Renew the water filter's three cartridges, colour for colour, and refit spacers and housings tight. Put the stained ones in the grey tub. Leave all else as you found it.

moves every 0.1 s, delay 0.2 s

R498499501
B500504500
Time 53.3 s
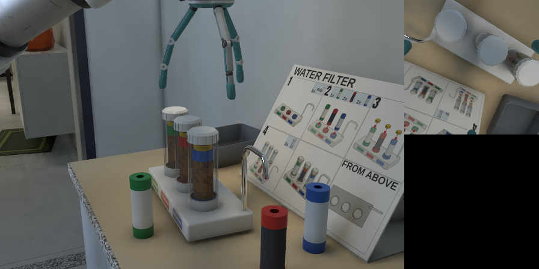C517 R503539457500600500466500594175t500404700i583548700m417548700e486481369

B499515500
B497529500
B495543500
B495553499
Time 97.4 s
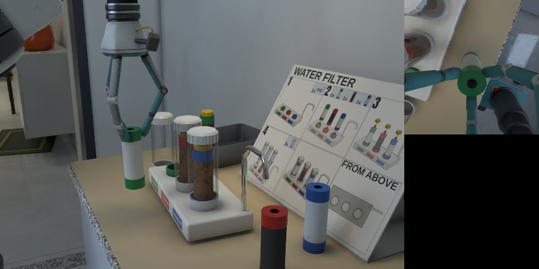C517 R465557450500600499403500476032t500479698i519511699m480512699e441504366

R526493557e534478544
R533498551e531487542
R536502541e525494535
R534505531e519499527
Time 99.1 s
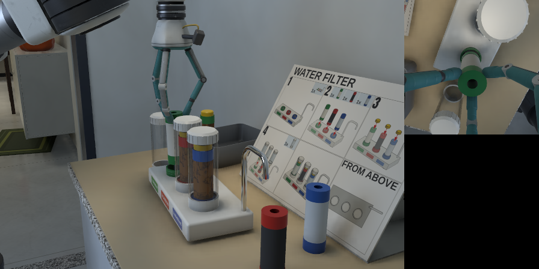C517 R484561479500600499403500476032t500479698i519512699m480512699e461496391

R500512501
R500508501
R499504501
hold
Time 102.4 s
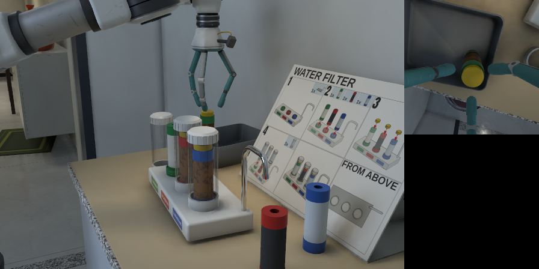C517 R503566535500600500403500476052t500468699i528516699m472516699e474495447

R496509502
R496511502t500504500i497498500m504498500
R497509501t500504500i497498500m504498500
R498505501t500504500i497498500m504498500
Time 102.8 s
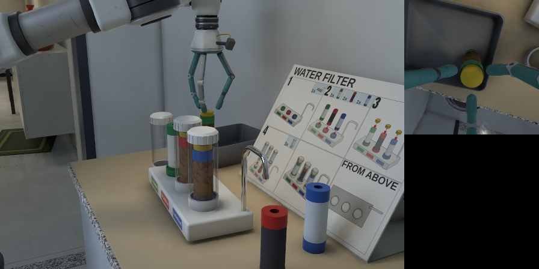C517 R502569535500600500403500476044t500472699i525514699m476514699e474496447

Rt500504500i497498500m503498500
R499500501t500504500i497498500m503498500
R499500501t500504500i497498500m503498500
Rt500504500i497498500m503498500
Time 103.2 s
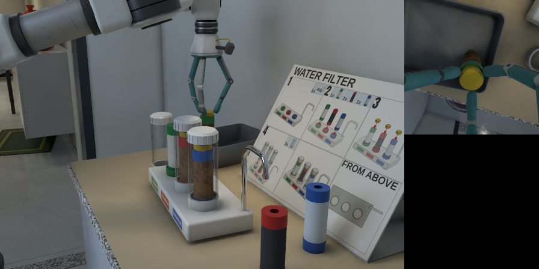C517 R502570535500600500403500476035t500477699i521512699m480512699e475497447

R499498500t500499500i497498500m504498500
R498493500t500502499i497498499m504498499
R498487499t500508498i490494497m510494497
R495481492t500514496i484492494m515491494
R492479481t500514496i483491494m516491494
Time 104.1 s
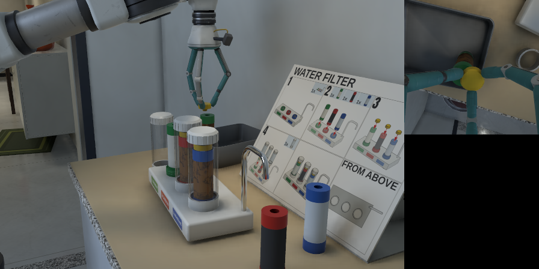C517 R500563527500600500403500476028t500481699i518511699m483510699e473492436

R480488441e488498441
R479489441e485500441
R478491441e482501442
R479492443
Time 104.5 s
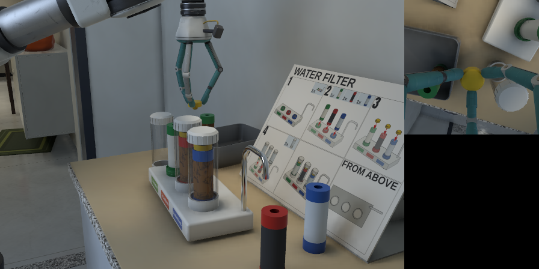C517 R493558506500600500403500476028t500481698i518511699m483510699e469491414

R480496448
R484499456
R488503470
R492505482
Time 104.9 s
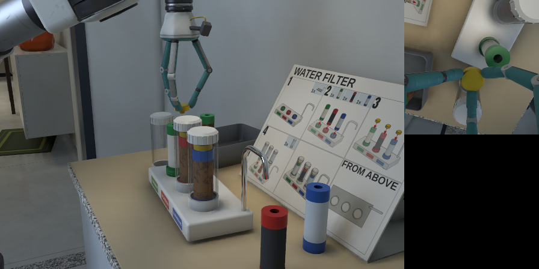C517 R486556486500600500403500476028t500481698i518511699m483510699e463493396

R495504492
hold
hold
hold
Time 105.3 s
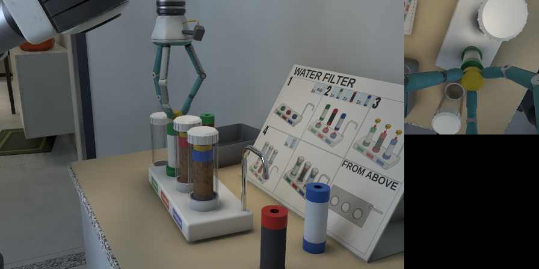C517 R484557479500600500403500476028t500481698i518511699m483510699e461495392

R500501501
R501504502
R501507502
R500508501
R499507500
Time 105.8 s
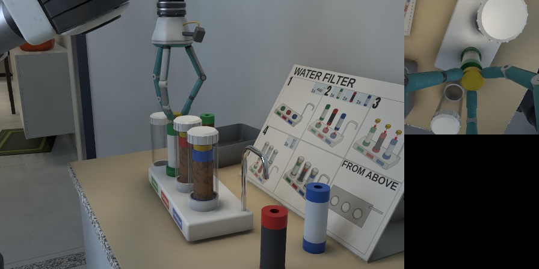C517 R484559479500600500403500476028t500481698i518511699m483510699e461495392

R498505500
hold
Rt500511497i484489494
hold
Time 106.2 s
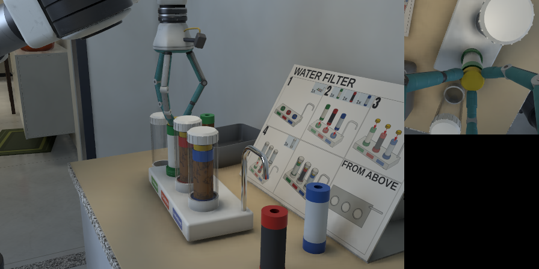C517 R484561479500600500403500476028t500481698i518511699m483510699e461496392

hold
Rt500506498i492495497m508495497
R499499501500498500500t500501500i500501500m500500501
Rt500499500i501501500m499501500
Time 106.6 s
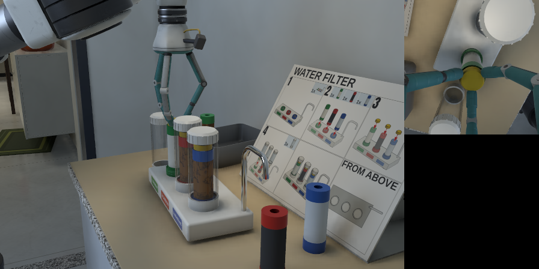C517 R484561479500600500403500476028t500480698i519510699m483510699e461496391

R499497501t500499500i501501500m499501500
R498490501t500498500i501501500m498501500e497496497
R498483501t500497500i502501500m498501500e497493499
R497478503t500491500i507504500m492504500e497490501
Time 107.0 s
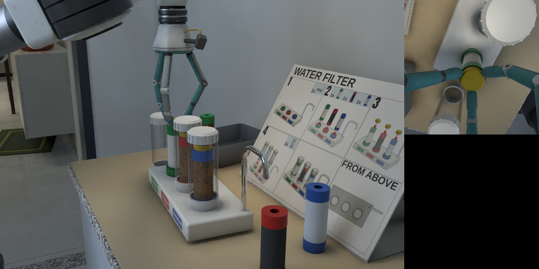C517 R484561479500600500403499475032t500478699i520512699m481511699e461496392

R496477508t500486500i512506500m487507500
R491483523t500484501i514508501m485508500
R487490538500501500500
R481500551500502500500e515489539
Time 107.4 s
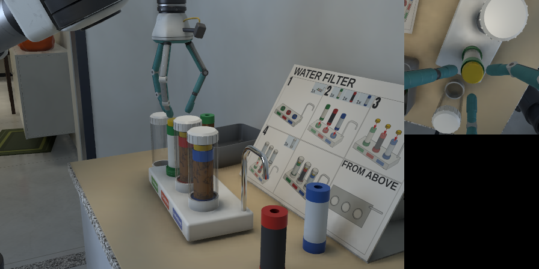C517 R484554481500600500403500475056t500466699i530517699m470517700e461492394

R480508556i501500500e515489544
R480514552500502500500
R483517544
R488517530501502500500
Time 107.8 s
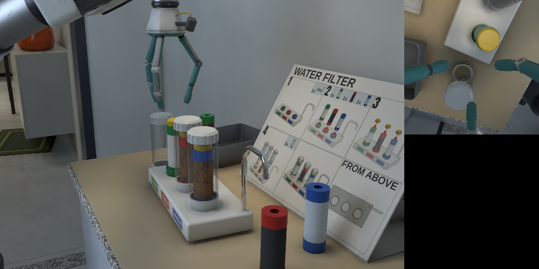C517 R478555498500600499403500476071t500458700i537521700m463521699e467487410

R493513517
R496508507
hold
hold
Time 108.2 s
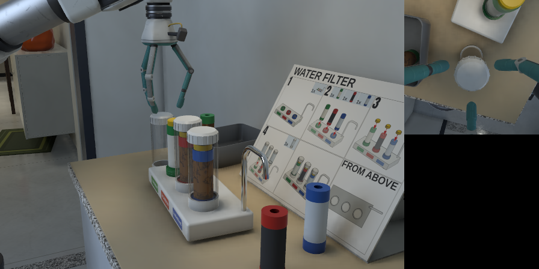C517 R474560508500600500402500478071t500458700i537521700m463521699e469489417

R499499500
hold
hold
hold
R498506500t500505500i495498500m504498500
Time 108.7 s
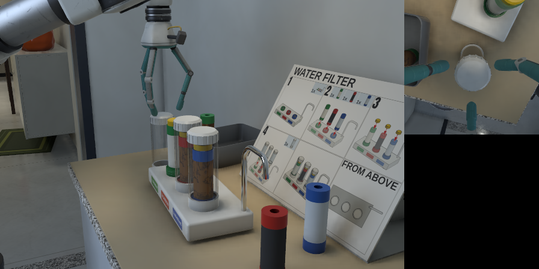C517 R474561508500600500402500478071t500458700i537521700m463521699e469489417

R498513500
R498517500t500505500i495497500m504498500
R499514500t500505500i495497500m504498500e501504498
R498509500t500506500i495497500m504498500e500502497
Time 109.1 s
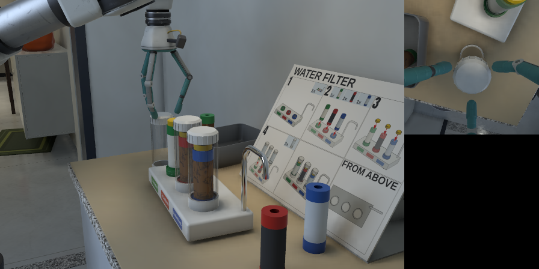C517 R474565508500600500402500478062t500463700i532519700m467519699e470491417

Rt500506500i495497500m504497500e500502497
R498501501t500501500i499499500m504497500
R499501501t500504499i495497498m504498499
Rt500512497i484491496m514492497
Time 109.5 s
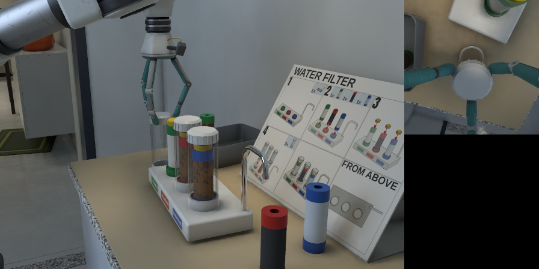C517 R474567508500600500402500478054t500468700i529517700m470517700e470491416

R499498501t500520494i475486492m523487493
R499490500500499500500t500522494i472484491m527485492
R499479500500497499500m527484491
R499461498500492499500t500519495
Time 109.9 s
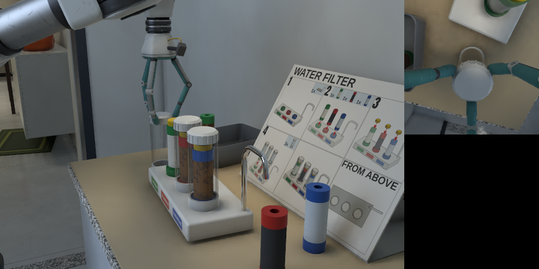C517 R474567508499600500402499478050t500471699i527516699m471517699e470491417

R500447495500486500500m527484491e491482495
R502439490500481500500e489480492
R503439486500479500500e489483489
R504443482500477500500e491488489
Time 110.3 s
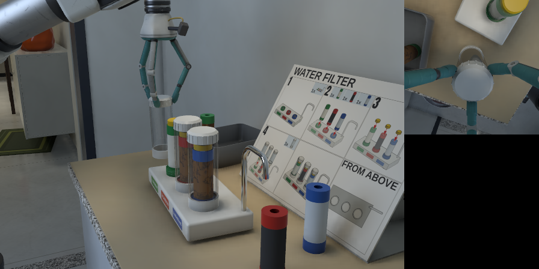C517 R475551506500600500407500464050t500471698i527516699m471517699e467485415

R506447480499477500500e492491489
R507450476499476500500e492493487
R508453473499477500500e488489484
R510456467500477500500i472485491e485488479
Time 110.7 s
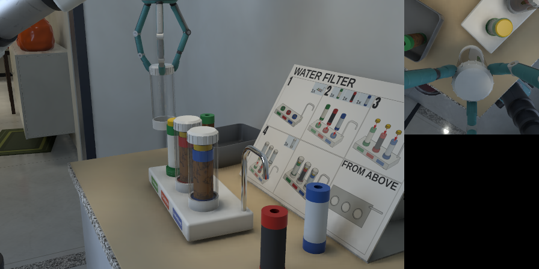C517 R477532499500600500420500440050t500471698i527516699m471517699e464481411

R511461463500478500500e486492477
R511474462500481500500e490502475
R510490465499484500500e495511476
R508510475499488500500e499518478
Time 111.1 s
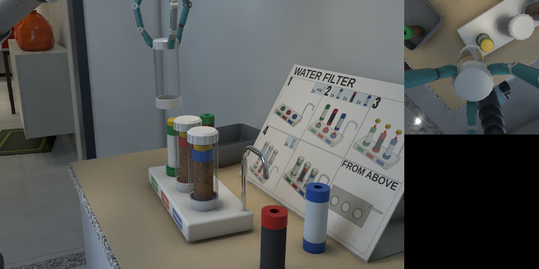C517 R481519486500600501439500421050t500471698i527516699m471517699e459478403

R505525484499490500500e501520481
R501533493
R499536498
R498540501
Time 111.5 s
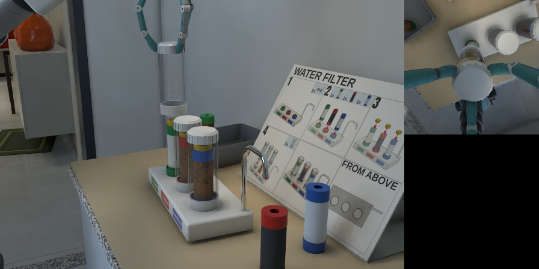C517 R484525479499600500450500413050t500471698i527516699m471517699e459484397

R498545501500500499500i472486491m528485491e503521488
R499547501
R498546501
R498536501
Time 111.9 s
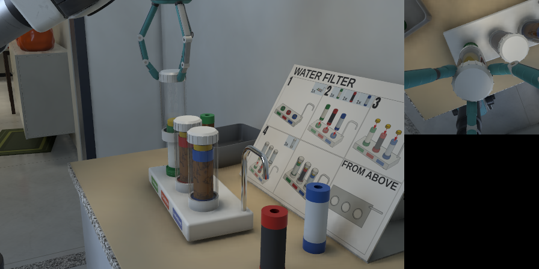C517 R484541479500600500450500413050t500471698i527516699m471517699e460491394

R498525501
R498512501
R498504501
hold
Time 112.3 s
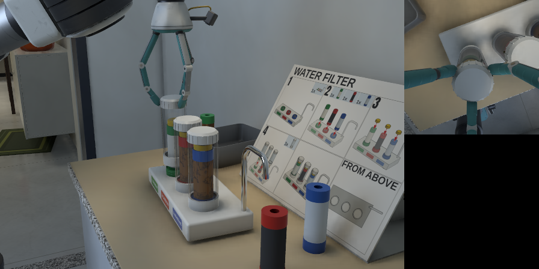C517 R484552479500600500450500413050t500471698i527516699m471517699e462496392

hold
R499499501
R500501501
R500503501
R499504501t500518496i471486491m529485491
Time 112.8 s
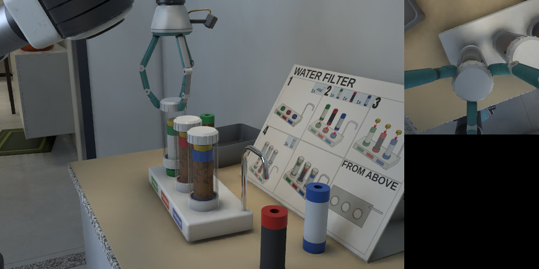C517 R484552479500600500450500413050t500471698i527516699m471517699e462496392

R498504501
R498504501
R499504501
R499503500500501500500
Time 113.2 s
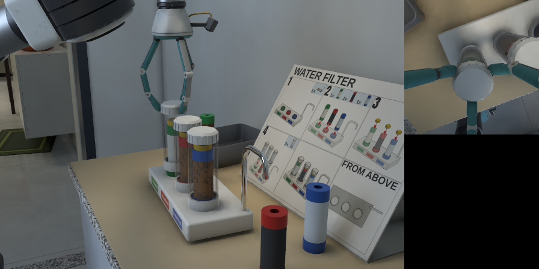C517 R484554479500600500450500413050t500471699i527516699m471517699e462497392

R499501500500505500500
R497500500500511500500t500520495i471489491m528487491e497497497
R497500500500523500500
R497500500500536500500
